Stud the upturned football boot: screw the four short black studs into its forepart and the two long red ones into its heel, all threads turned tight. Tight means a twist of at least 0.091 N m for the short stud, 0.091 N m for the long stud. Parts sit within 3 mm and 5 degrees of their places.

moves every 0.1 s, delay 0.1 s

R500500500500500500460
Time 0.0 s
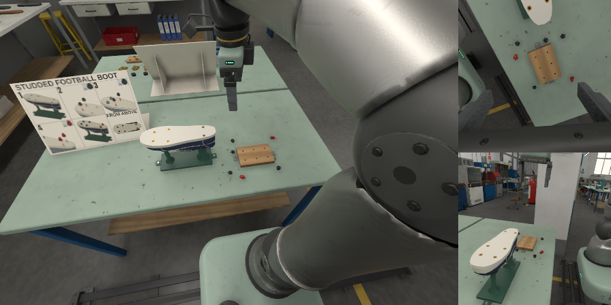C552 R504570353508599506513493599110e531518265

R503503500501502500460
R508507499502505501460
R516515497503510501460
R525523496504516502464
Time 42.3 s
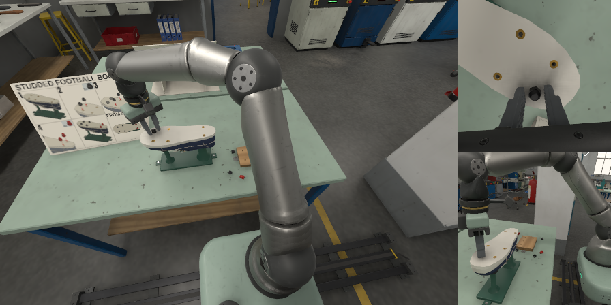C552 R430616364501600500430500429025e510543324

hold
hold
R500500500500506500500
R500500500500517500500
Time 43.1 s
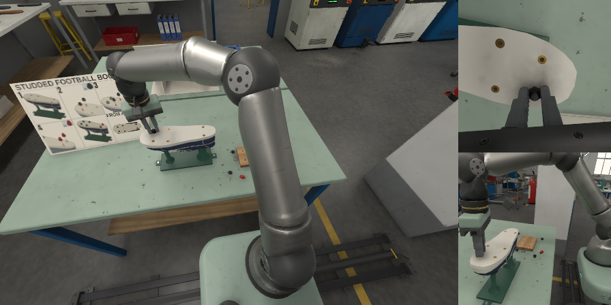C552 R430616364500600499403500474015e508541321

R500500501500552500500
R500500500500552499500
R500500499500544499500
R500500500501531500500
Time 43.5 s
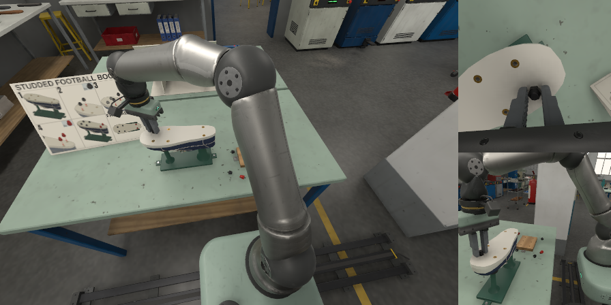C552 R430616364500600499412501548017e505539316

R501500500500521500500
R501500500500517500500
R500500500500516500500
R500500500500517500500
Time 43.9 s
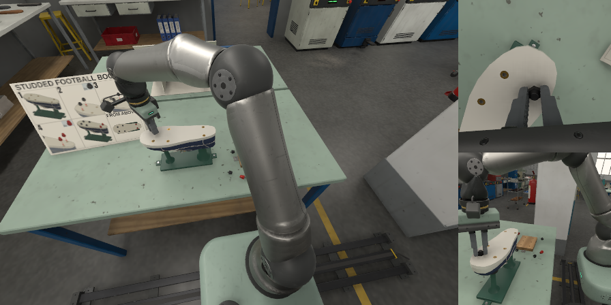C552 R430616364500600500432500574015e504538314

R500500500500526500500
R500500500500539500500
R500500500500541500500
R500500500500530500500
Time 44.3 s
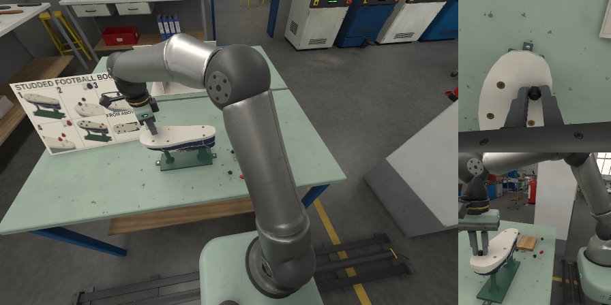C552 R430616364500600500472500596017e502537312

R500500500500520500500
R500500500500517500500
R500500500500517500500
R500500500500517500500
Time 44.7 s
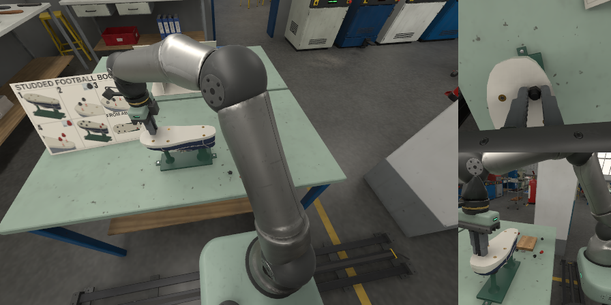C552 R430616364500600500504500600016e500537310

R500500500500525500500
R500500500500538500500
R500500500500548500500
R500500500500552500500
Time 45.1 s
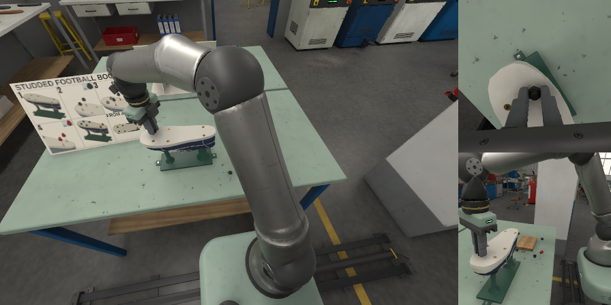C552 R430616364500600500557500582017e498536308

R500500500500544500500
R500500500500530500500
R500500500500521500500
R500500500500518500500
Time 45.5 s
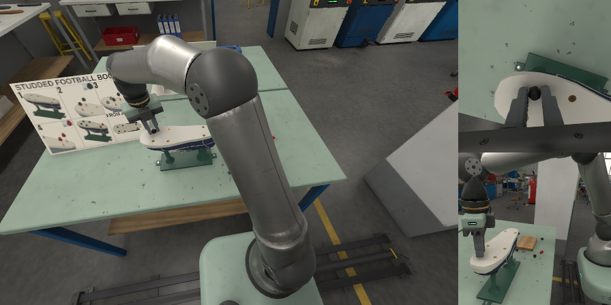C552 R430616364500600500588500547016e496536306

R500500500500517500500
R500500500500516500500
R500500500500524500500
R500500500500539500500
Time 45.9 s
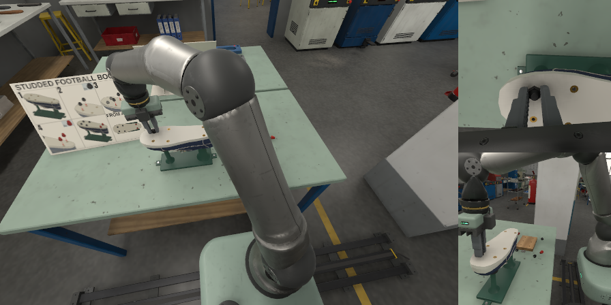C552 R430616364500600500598500521015e495536305

R500500500500549500500
R500500500500552500500
R500500500500544500500
R500500500500530500500
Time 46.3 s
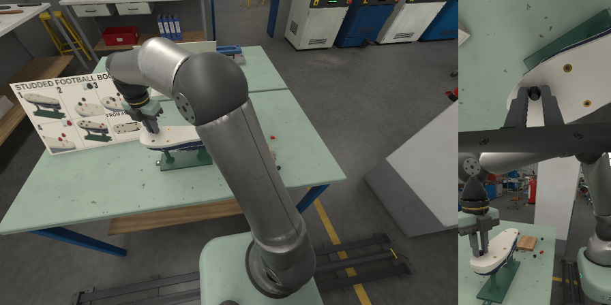C552 R430616364500600500588500452017e492536302

R500500500500520500500
R500500500500517500500
R500500500500517500500
R500500500500517500500
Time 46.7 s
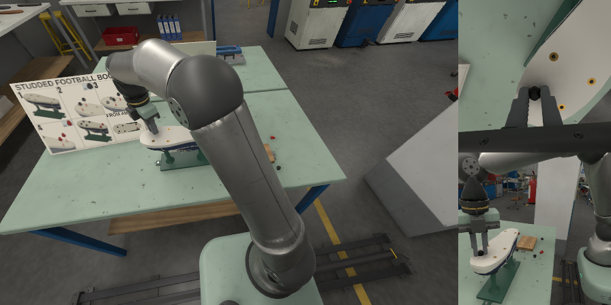C552 R430616364500600500568500427015e491536301

R500500500500525500500
R500500500500540500500
R501500500500541500500
R500500500500530500500
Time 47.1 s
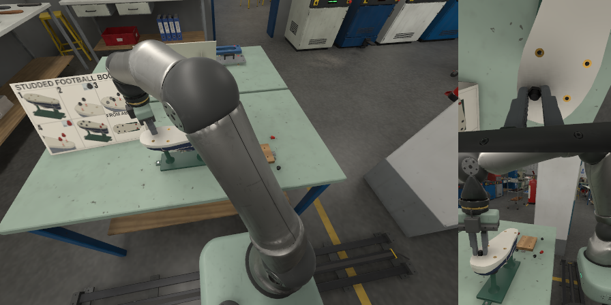C552 R430616364500600500529500404017e489536299

R500500500500521500500
R500500500500517500500
R500500500500516500500
R500500500500517500500
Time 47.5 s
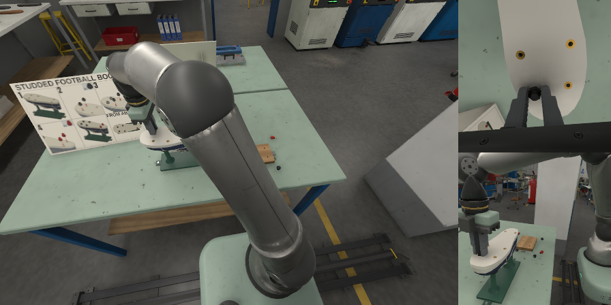C552 R430616364500600500497500400016e488536298

R500500500500520500500
R500500500500526500500
R500500500500527500500
R500500500501522500500
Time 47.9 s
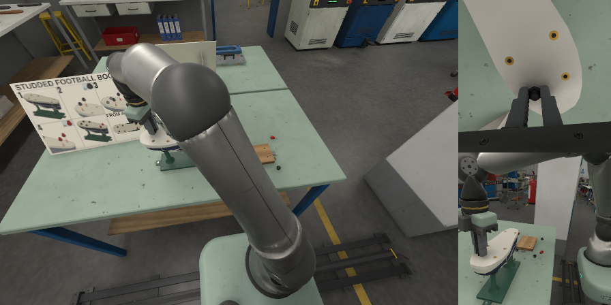C552 R430616364500600500463500407015e486536296

R500500500500516500500
R500500500500512500500
R500500500500508500500
R500500500500504500500
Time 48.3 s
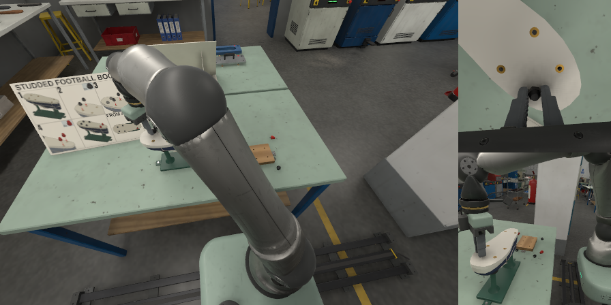C552 R430616364500600500444500417017e486536296

R500500500500503500500
hold
R500500500500502500500
R500500500500502500500
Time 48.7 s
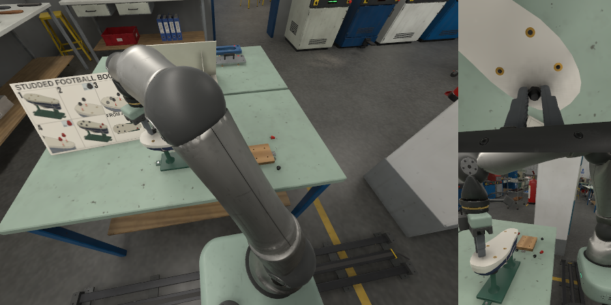C552 R430616364500600500441500419017e486536295

hold
hold
R500500500500501500510
hold
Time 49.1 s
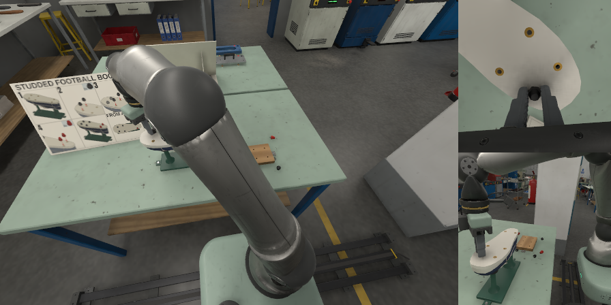C552 R430616364500600500440500420019e486536295

hold
hold
R500497500
R500492500
R503486499500497500500
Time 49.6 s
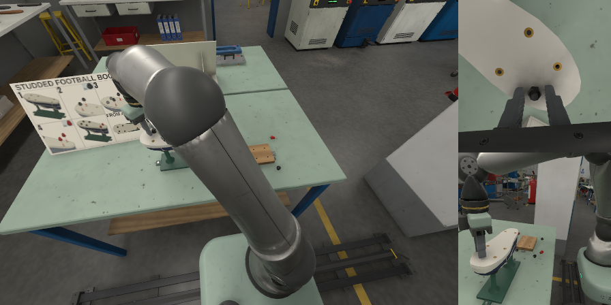C552 R430615364500600500440500420027e486536295

R507482498501492501500
R515481496503484501500
R524482494505475502500
R532486491507466502500
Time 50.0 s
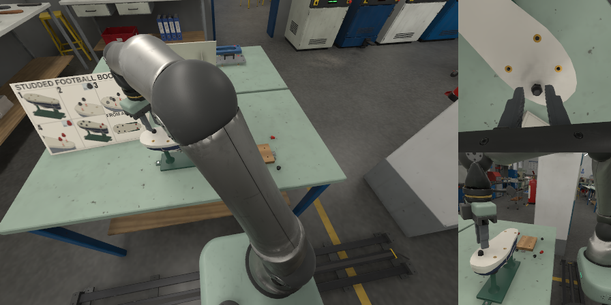C552 R435608363498600503455502411027e494530291

R538491489509460501500
R541495488511456500500
R542496488512455499500
R542496488512455497500
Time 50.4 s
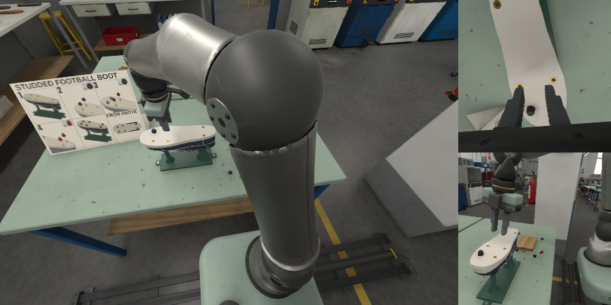C552 R452604358491598515515516403027e514521279

R541496489512456495500
R539501490512456495500
R536508490511455494500
R533517491509455493500
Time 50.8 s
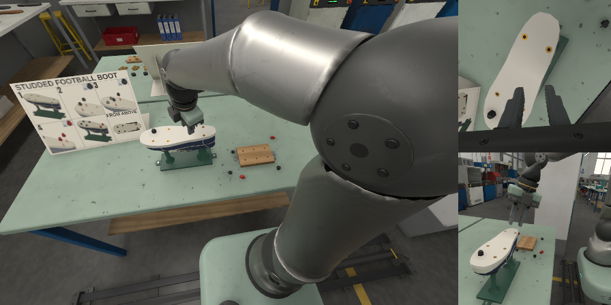C552 R469604353483595525573529438027e531519268

R529526492507455492500
R525532492506455492500
R523534493506456493500
R522533494506458494500
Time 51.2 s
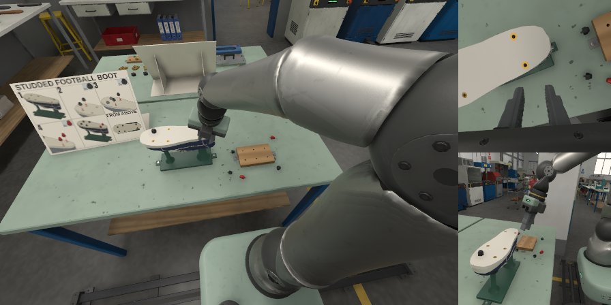C552 R483618349477595521597522510027e534519267

R521532495506461495500
R519531495506463496500
R518529495506464497500
R518528495507464498500
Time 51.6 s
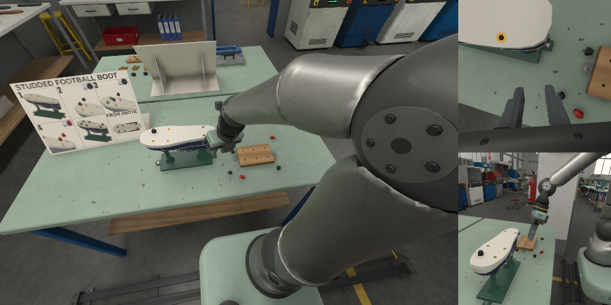C552 R491630347472595516581514557027e531519271

R519528495507465498500
R518528495507466498500
R516526495507468499500e481504520
R513519496506476499500e485504517
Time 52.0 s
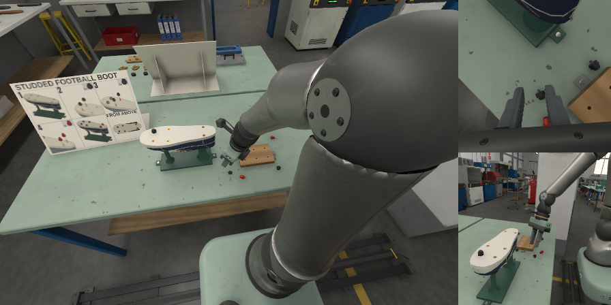C552 R499642344468594510542505591027e523520280

R508512498504484499500
R504506499
R501502500500498500500
hold
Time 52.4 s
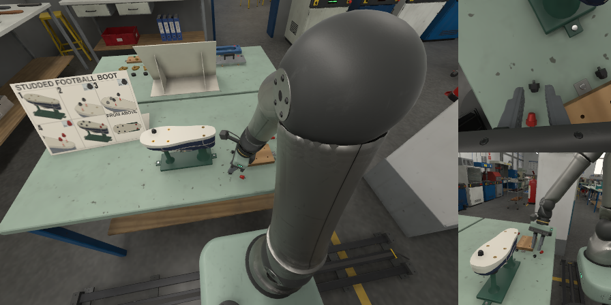C552 R502647344467594508523500597027e521521283

hold
R499503500
R499508500
R500515500
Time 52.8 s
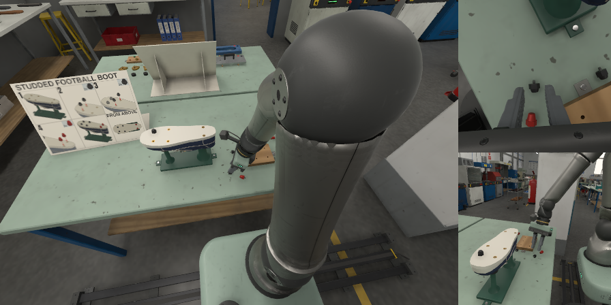C552 R501648344467594507523500597027e520521285

R500519499
R500518500501499500500
R500514500
R500509499
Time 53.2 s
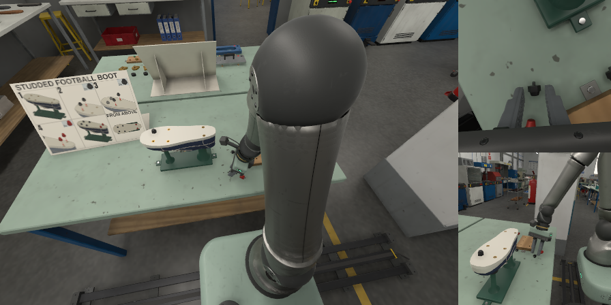C552 R501656344467594508522500598027e515524292

R500505500
hold
hold
hold
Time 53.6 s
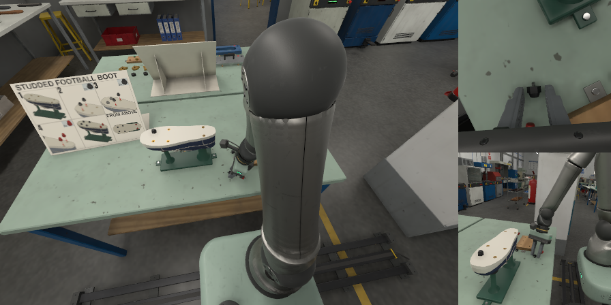C552 R501658344467594508522500598027e515525293

R500500500500500500474
hold
hold
hold
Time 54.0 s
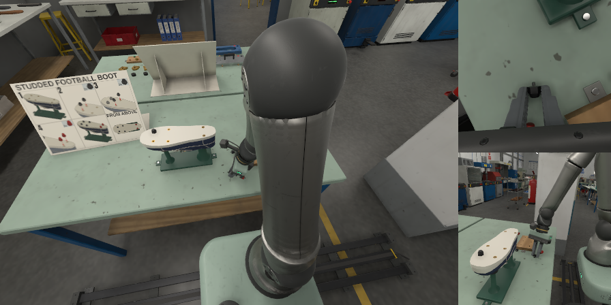C552 R501658344467594508522500598017e515525293

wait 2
R500495500
R499488500
R497480500501497499500
R493472501503494498500
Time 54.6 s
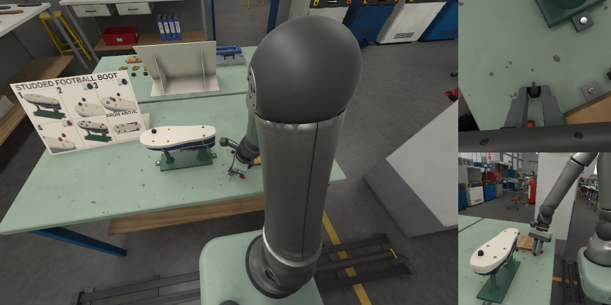C552 R501653344467594508520499598017e518523288

R486465502506487498500
R479460503510480496500
R472459504513474494500
R467458505515470493500
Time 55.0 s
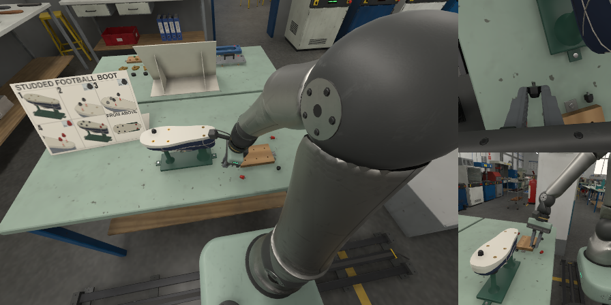C552 R492636345470595513491484598017e528519274

R465459506515467491500
R464459506515466490500
R464459506515466490500
R464459505515467490500
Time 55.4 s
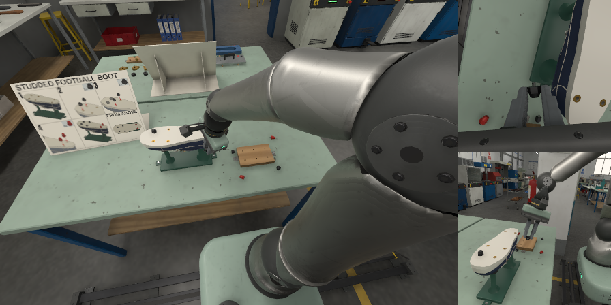C552 R476617348476595520442469575017e533519268

R465464505516469490500
R466472505517471490500
R467481505520475491500
R469490505522479493500
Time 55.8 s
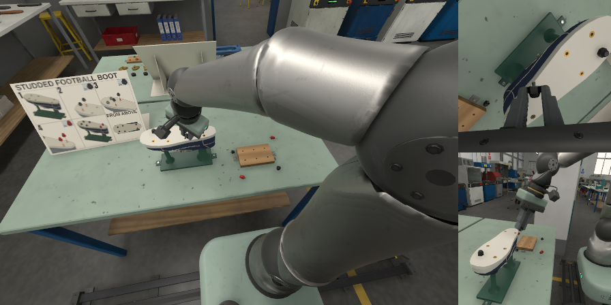C552 R461604350479591535412466534017e532519267

R472498505524483494500
R474503505525486495500
R476505503524488495500
R478505503522490495500
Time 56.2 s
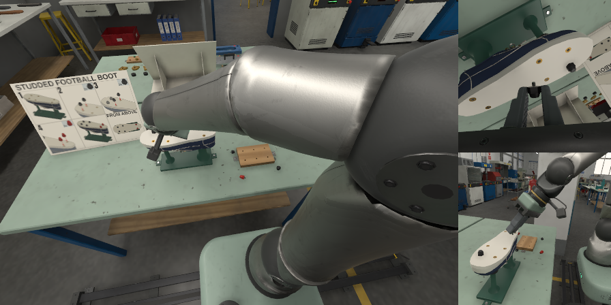C552 R450605352476576561405469500017e528519268

R478504503522491494500
R476504504524491493500
R475504504526491492500
R475503504524492492500
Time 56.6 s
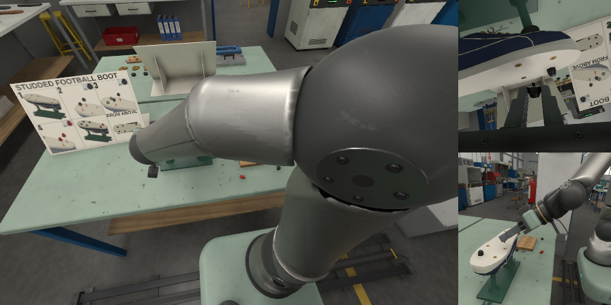C552 R440607353473554580404484479017e517520271

R478503503521494493500
R485502502516496494500e473507504
R490501501510498496500
R495500500505499498500
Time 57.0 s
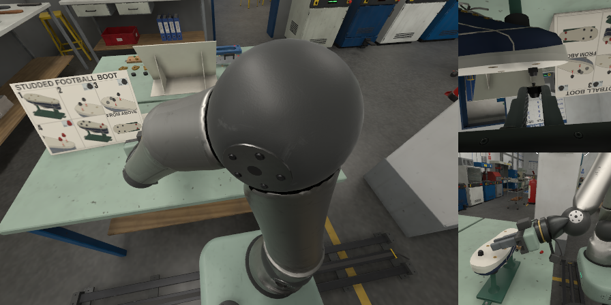C552 R432608354472535589405500470017e506523274

hold
hold
hold
R500503500
R500506500
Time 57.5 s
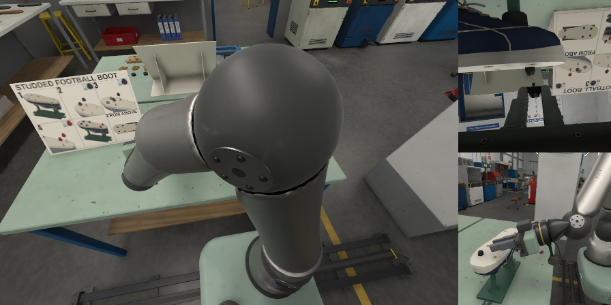C552 R432608354472534590405500470017e505523274

R500510499
R500511499
R500510499
R500508500
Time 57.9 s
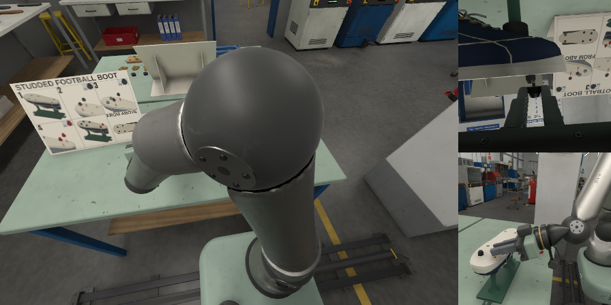C552 R432612354472534590405500470017e502524275

R500505500
R500503500
R500503500
R500502500
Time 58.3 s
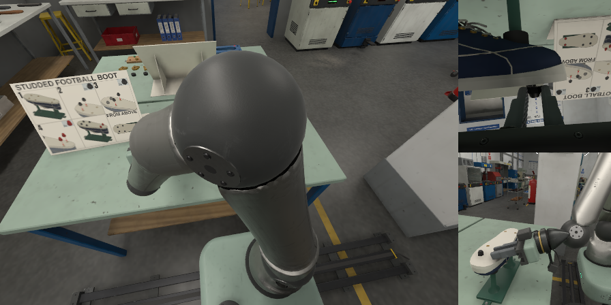C552 R432614354472534589405500470017e500525276

hold
hold
R500501500500500500510
hold
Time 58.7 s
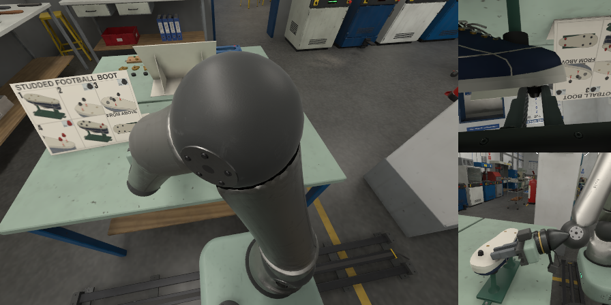C552 R432614354472534590405500470027e500525276

R501499500497500499500
R501498499492500497500
R501498499487500495500
R501498498482499493500
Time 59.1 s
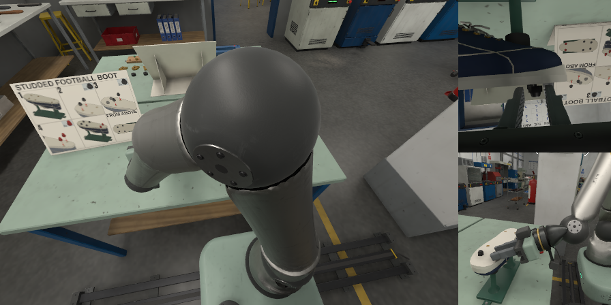C552 R432614354473545585405501470027e504523275

R501499498479499492500
R500499499479498491500
R499500500479497490500e507499510
R500500500479497490500
